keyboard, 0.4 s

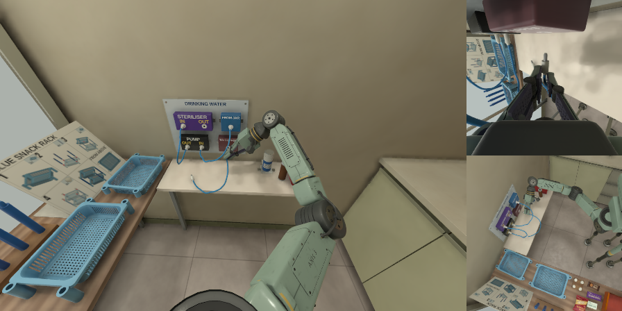R -19 445 569, -70 71 5, 71 70 -3, 9. Base. Head -16 38. Camera 564, 0 61 79, 100 0 0

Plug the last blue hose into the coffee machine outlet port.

> w5 x9
